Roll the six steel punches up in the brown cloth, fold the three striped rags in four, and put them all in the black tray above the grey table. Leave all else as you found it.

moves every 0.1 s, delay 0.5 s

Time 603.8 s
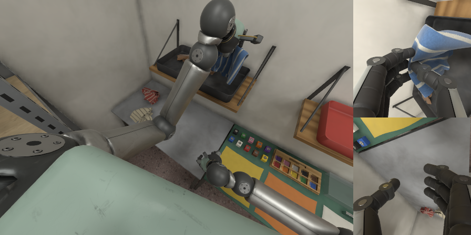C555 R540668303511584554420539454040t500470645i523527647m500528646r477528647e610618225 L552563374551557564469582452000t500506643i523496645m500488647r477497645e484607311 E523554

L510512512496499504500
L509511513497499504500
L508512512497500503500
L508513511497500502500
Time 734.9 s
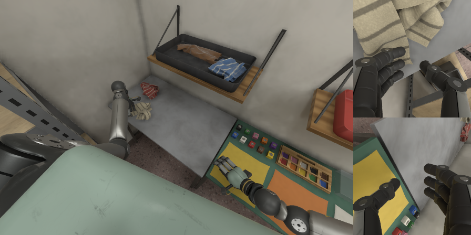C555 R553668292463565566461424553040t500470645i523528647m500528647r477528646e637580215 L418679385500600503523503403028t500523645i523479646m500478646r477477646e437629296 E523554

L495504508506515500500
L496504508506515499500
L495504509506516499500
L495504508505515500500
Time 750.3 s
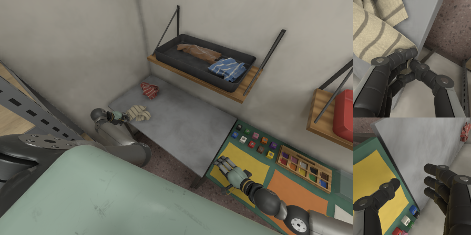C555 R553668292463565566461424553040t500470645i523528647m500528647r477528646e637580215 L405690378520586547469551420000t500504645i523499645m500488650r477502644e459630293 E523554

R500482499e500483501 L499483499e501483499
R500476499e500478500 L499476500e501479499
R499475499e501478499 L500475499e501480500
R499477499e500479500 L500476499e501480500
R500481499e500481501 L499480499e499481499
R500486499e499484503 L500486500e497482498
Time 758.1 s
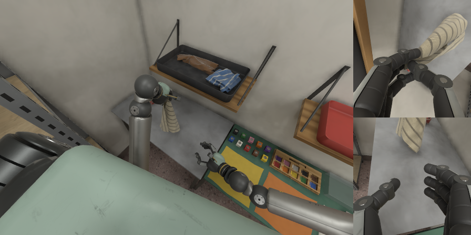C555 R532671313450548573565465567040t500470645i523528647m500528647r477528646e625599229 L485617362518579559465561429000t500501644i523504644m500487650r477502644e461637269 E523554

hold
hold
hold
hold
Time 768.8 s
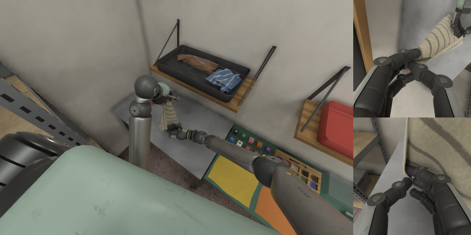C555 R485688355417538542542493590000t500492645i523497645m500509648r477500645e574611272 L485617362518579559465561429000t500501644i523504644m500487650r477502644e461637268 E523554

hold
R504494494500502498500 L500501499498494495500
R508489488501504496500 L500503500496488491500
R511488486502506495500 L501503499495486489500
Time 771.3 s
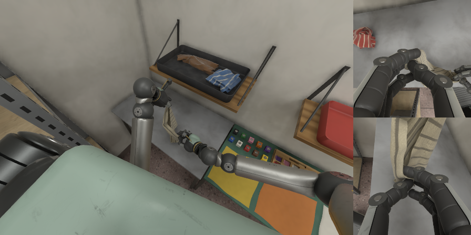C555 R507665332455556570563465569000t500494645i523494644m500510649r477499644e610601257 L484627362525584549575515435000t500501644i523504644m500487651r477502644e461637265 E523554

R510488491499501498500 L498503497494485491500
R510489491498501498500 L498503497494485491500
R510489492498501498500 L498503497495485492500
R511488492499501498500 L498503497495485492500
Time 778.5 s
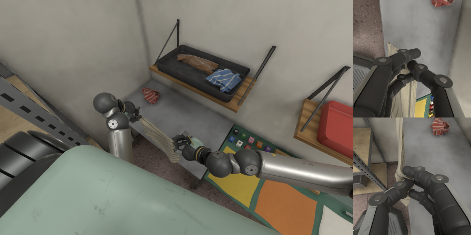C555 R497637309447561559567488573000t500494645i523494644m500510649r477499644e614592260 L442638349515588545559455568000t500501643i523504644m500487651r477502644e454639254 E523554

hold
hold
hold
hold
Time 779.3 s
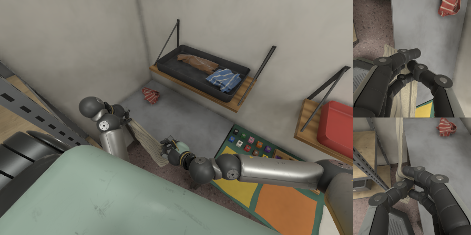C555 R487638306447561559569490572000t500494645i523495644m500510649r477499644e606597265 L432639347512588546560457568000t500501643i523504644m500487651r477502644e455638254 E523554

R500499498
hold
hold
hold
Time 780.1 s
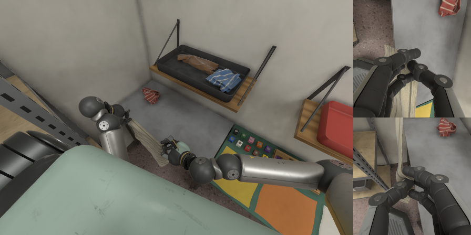C555 R487638306447561559569490572000t500494645i523495644m500510649r477499644e607597265 L432639347512588546560457568000t500501643i523504644m500487651r477502644e455639254 E523554

hold
hold
hold
hold
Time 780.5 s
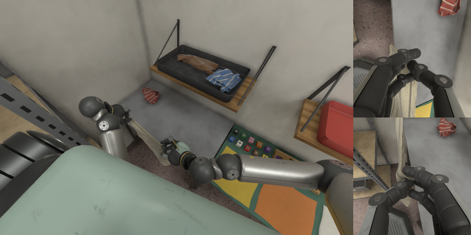C555 R487638306447561559569490572000t500494645i523495644m500510649r477499644e606597265 L432639347512588546560457568000t500501643i523504644m500487651r477502644e455639254 E523554

hold
hold
hold
hold
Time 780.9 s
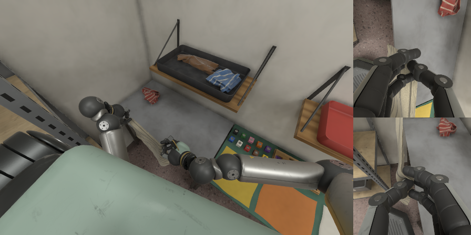C555 R487638306447561559569490572000t500494645i523495644m500510649r477499644e606597265 L432639347512588546560457568000t500501643i523504644m500487651r477502644e455639254 E523554

hold
hold
hold
R501511499499500499500 L500511500498500501500
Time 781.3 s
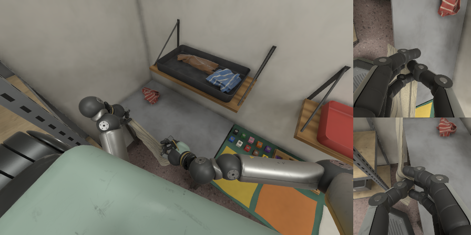C555 R487638306447561559569490572000t500494645i523495644m500510649r477499644e606597265 L432639347512588546560457568000t500501643i523504644m500487651r477502644e455639254 E523554

R501522500 L501522501496500501500
R501526501498500499500e498507495 L501526501495500501500
R502526501498501498500e497505498 L501526501495500501500
R502526501498501498500e496506498 L501526501495500500500
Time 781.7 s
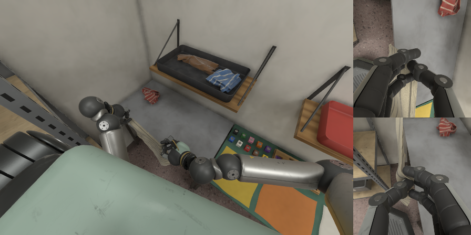C555 R487638306447561559569490572000t500494645i523495644m500510649r477499644e606597265 L432639347512588546560457568000t500501643i523504644m500487651r477502644e455639254 E523554

R502525502498500498500e497506498 L502525502495500500500
R506521506499500498500e499502499 L505520506
R509515510500501498500 L508514510499500500500
R512509513501502498500 L511508513
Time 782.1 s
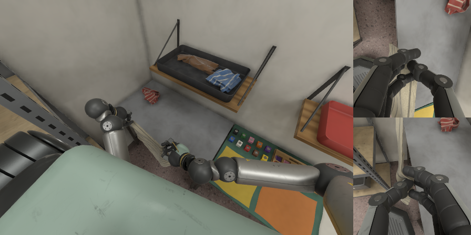C555 R487648307448563558569490572000t500494645i523495644m500510649r477499644e605600263 L432648347511591540560462570000t500501643i523504644m500487651r477502644e455638252 E523554

R513504515502501498500 L512504515
R513502516502501498500 L512502515501500499500
R512502516502502498500e504493503 L512502514
R513502516502502498500 L512502515501501499500
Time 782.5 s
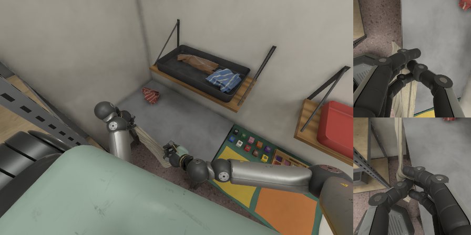C555 R489658309451566557569490572000t500494645i523495644m500510649r477499644e605602263 L434658350511593535560466572000t500501643i523504644m500487651r477502644e456638253 E523554

R513502515502501498500 L511501515
R513502515502501498500 L512502515501500499500
R512502515501501498500 L513502515501500498500
R512502515501501498500e502494503 L513502515501500498500
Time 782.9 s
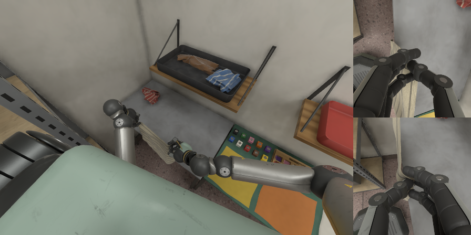C555 R495661316454566559570486570000t500494645i523494644m500510649r477499644e606600263 L439661356512593535560465572000t500501643i523504644m500487651r477502644e455638257 E523554

R513502516502501498500e502493504 L513501516501500498500
R513502516502501498500e502495503 L512502516501500498500
R513502515502502498500e502496502 L512502516501500498500
R513502516 L513502516501501498500
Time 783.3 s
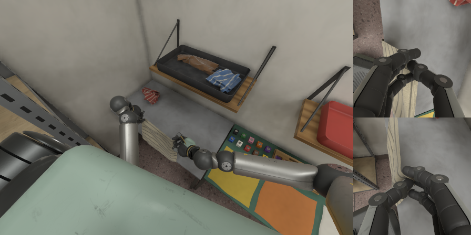C555 R500662324457566562571482568000t500494645i523494644m500510649r477499644e607599263 L444662364513592536560464571000t500501643i523504644m500487651r477502644e457638262 E523554

R512502516501501498500 L513502515501501498500
R512502515501501498500 L512502516
R512502515502501498500 L512502516501500499500
R513503516502501498500e500496503 L512502515501500498500
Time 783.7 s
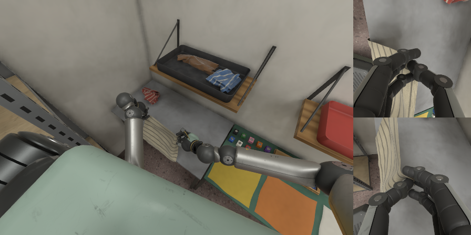C555 R506663331460566564572478566000t500494645i523494644m500510649r477499644e608596264 L450663371516592537559461571000t500501643i523504644m500487651r477502644e460637268 E523554

R512503515501501498500e499495505 L513502515
R512503515501501498500e499497504 L513503516501500499500
R512503514501501499500e499498503 L511503515501500499500
R508501509501501499500 L507501508
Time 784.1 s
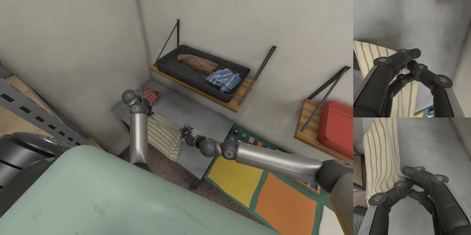C555 R511664339463565566572475565000t500494645i523494644m500510649r477499644e609595264 L455665379519591537559459570000t500501643i523504644m500487651r477502644e463635274 E523554

hold
L500498499
hold
hold
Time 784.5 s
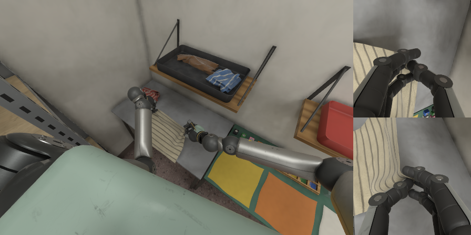C555 R517666346466565568572472563000t500494645i523494644m500510649r477499644e608593266 L461666386521590538558457570000t500501643i523504644m500487651r477502644e467633280 E523554

hold
hold
hold
hold
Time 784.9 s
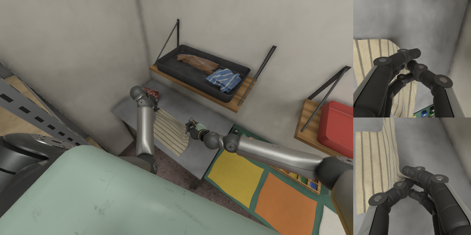C555 R518666348467565568572471563000t500494645i523494644m500510649r477499644e608593266 L462667388521590538558457569000t500501643i523504644m500487651r477502644e467633280 E523554

hold
hold
R500501499 L500500499
R499506497499501500500 L502507502499500500500
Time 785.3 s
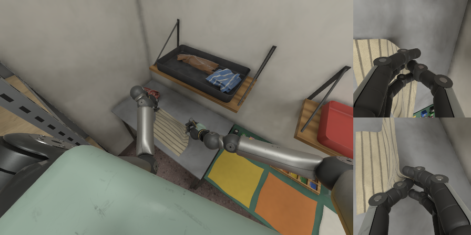C555 R518666348467565568572471563000t500494645i523494644m500510649r477499644e608593266 L462667388521590538558457569000t500501643i523504644m500487651r477502644e467633280 E523554

R497512494498502499500 L504514506498500500500
R495516492498503498500 L503517504497500500500
R493517490499503498500 L500517500497500501500
R490516486499502498500e490509501 L495516493498500502500
R489514483499502498500e490508502 L490514487498500502500
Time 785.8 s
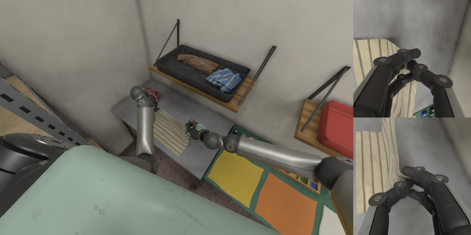C555 R518668347467565568573471562000t500494645i523494644m500510649r477499644e608594266 L462668388521590538558457570000t500501643i523504644m500487651r477502644e467633281 E523554

R488514482499501498500e490509501 L488514483497500501500
R488514483499501498500e490510500 L488514483497500501500
R489514485499501498500e490509500 L490514486498500502500
R491513486499501498500e490508500 L491514487498500502500
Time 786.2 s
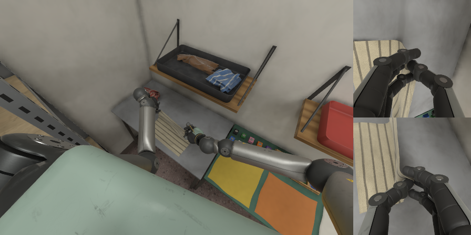C555 R515675343472568568574471560000t500494645i523494644m500510649r477499644e604599265 L462676388520592534558461571000t500501643i523504644m500487651r477502644e467632282 E523554

R492513487 L491513487497500502500
R491513487499500499500 L491512487497500502500
R491514486499500498500 L491513487498500502500
R492513487499501498500 L492513488498500502500
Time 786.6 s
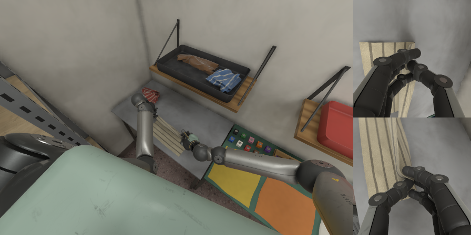C555 R510682336475570567574470559000t500494645i523494644m500510649r477499644e599603266 L457682382518594530559465573000t500501643i523504644m500487651r477502644e466634278 E523554

R492512488 L493513489
R494511490499501499500e491505502 L493511491498500501500
R494511491 L494510491498500501500
R494510492500500498500 L494510492498500502500
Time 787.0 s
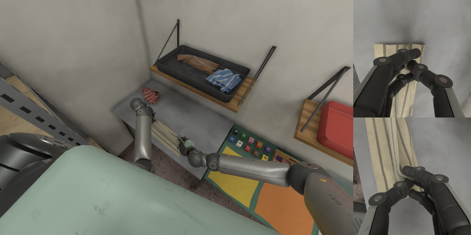C555 R506688331477572566574469559000t500494645i523494644m500510649r477499644e595607266 L453689376515595527560470574000t500501643i523504644m500487651r477502644e465635274 E523554

R495511490499500498500 L495511492
R495510491 L495510492499500501500
R497506494 L497505494
hold
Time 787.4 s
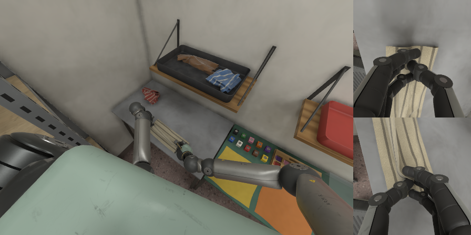C555 R503693327479573565574468559000t500494645i523494644m500510649r477499644e591609266 L450694372514596524561473575000t500501643i523504644m500487651r477502644e464636272 E523554

hold
hold
hold
R504490505 L503490503
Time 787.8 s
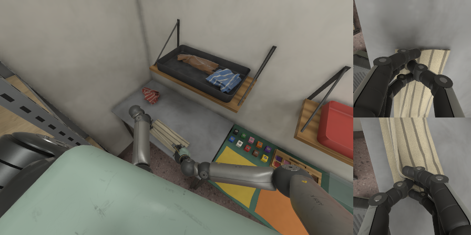C555 R501698324481574565574467559000t500494645i523494644m500510649r477499644e588612265 L448699370512597522561476575000t500501643i523504644m500487651r477502644e464636271 E523554

R508480511501500501500e512490502 L506480507501500499500
R511477513501499502500e515488503 L507476509502500498500
R510478513501499502500e515489501 L509478509502500498500
R511478514501500502500e514490500 L510478511503500498500
R512478515501499502500e514489500 L511477514503500498500
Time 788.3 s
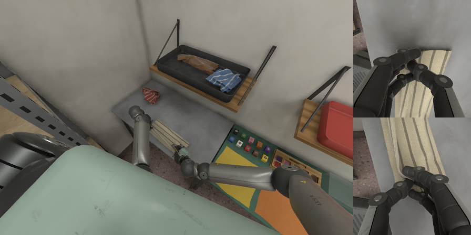C555 R502696325481574565574467559000t500494645i523494644m500510649r477499644e589611265 L449697370512597522561475575000t500501643i523504644m500487651r477502644e463636271 E523554

R515479518501499502500e514489500 L513478516502500498500
R515479519501499502500e513489500 L514479518502500498500
R516481520501499502500e512489500 L515480520503500499500
R516483520501500502500e511489501 L516482520503500499500
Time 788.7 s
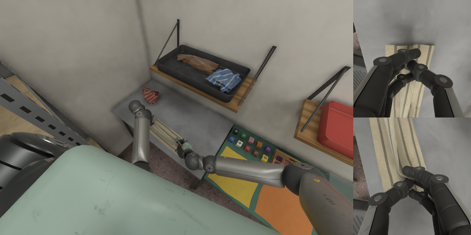C555 R506687331478572566574469559000t500494645i523494644m500510649r477499644e595607266 L452688375515596525560471574000t500501643i523504644m500487651r477502644e463636274 E523554

R515487518501500501500 L515487518503500498500
R515491517501499501500 L513492517503500498500
R514496516501499501500 L513495516
R513497516501500502500e503494502 L513497515502500499500
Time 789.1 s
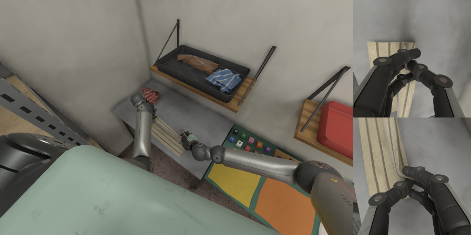C555 R512678340475571566574470560000t500494645i523494644m500510649r477499644e601602266 L458679383517594529560467573000t500501643i523504644m500487651r477502644e463634280 E523554

R513498516501500502500e502494503 L513498516503500498500
R512499515 L512498515
R508499509 L507498509
L501499501501500500500
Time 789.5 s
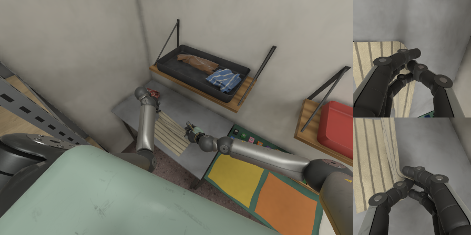C555 R519674348474569567574471560000t500494645i523494644m500510649r477499644e604598266 L465675392519593532559463572000t500501643i523504644m500487651r477502644e466631286 E523554

R500499498501500500500
R499499498
hold
hold
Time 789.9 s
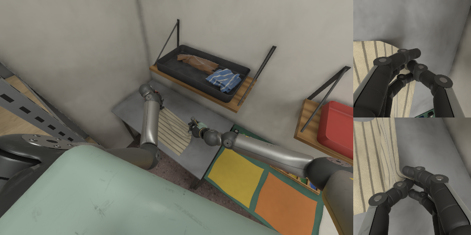C555 R523674354472569567575472560000t500494645i523494644m500510649r477499644e605597266 L469675398521592534558461571000t500501643i523504644m500487651r477502644e469628290 E523554

hold
hold
hold
hold
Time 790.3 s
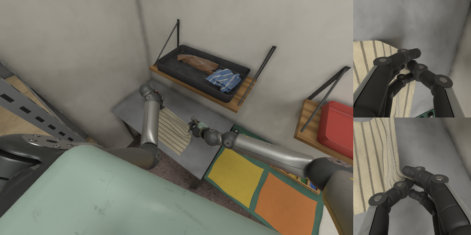C555 R523674354472568568575471560000t500494645i523494644m500510649r477499644e605597266 L469675398521591535558460571000t500501643i523504644m500487651r477502644e469629290 E523554

hold
R498504496 L497504495
R495508492 L493509490
R491509486499500499500 L488510484499500500500
R486509481499500498500e493506501 L486509480498500501500
R485510479499501497500e491507502 L485510479497500501500
R485510480499501498500e491508500 L486511480497500501500
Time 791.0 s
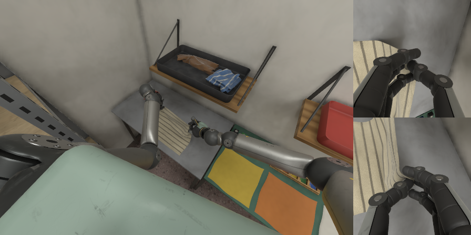C555 R523674354472568568575471560000t500494645i523494644m500510649r477499644e605597266 L469675398521591535558460571000t500501643i523504644m500487651r477502644e470629289 E523554

R487512481499501498500e491509499 L487511482498500502500
R488513483499501498500e491509500 L488513483497500502500
R488513483e490509500 L488513483497500502500
R489513483499501498500 L488512484497500502500
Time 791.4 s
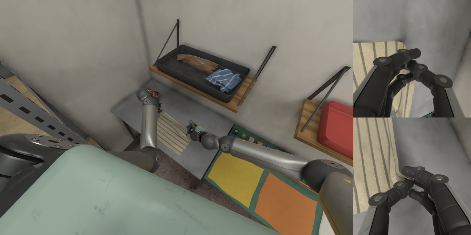C555 R519679348474569567574470560000t500494645i523494644m500510649r477499644e602600266 L464679391520592533559462571000t500501643i523504644m500487651r477502644e468631284 E523554

R489512484 L490512485
R490511486500500499500 L491511487498500501500
R492510488500500499500 L492510488498500502500
R492511488499500499500 L492511489498500502500
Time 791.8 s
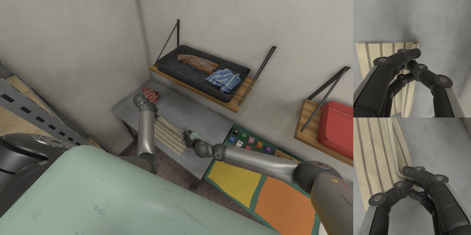C555 R513684340477571566574469559000t500494645i523494644m500510649r477499644e598604266 L458685383518594529559467573000t500501643i523504644m500487651r477502644e466633279 E523554

R492511488499500499500e491505501 L492511489498500501500
R492511488500501499500e491505502 L492510488498500501500e494503494
R492510489500501499500e491506501 L492510488498500502500
R492509488499500499500 L492510489498500502500
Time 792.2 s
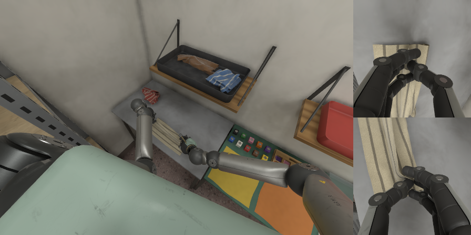C555 R509690334479572566574468559000t500494645i523494644m500510649r477499644e595608265 L454691377516595525560470574000t500501643i523504644m500487651r477502644e465635275 E523554

R496505493 L496505493
hold
hold
hold
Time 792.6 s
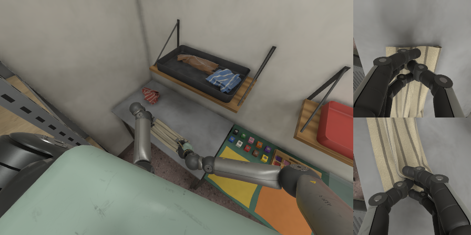C555 R505695329480573565574468559000t500494645i523494644m500510649r477499644e590611265 L450696372514597522561474575000t500501643i523504644m500487651r477502644e463636272 E523554

R500499498
R501498499 L500497500
R505491505501501501500 L503490504501500499500
R509483511501502502500 L507482508502500499500
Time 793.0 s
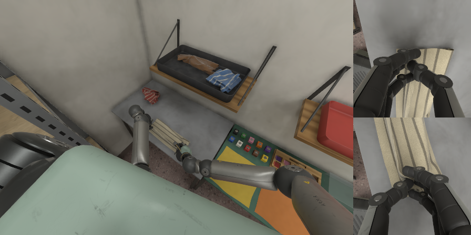C555 R504697327481574565574467559000t500494645i523494644m500510649r477499644e589611265 L449698370513597521561476575000t500501643i523504644m500487651r477502644e463636271 E523554

R510479514500502503500e512491500 L509478510502500499500
R511480514500501503500e512490501 L509478511502500499500
R512479515501501503500e513491500 L510478512502500498500
R512480516501501503500e512492500 L511479514503500498500
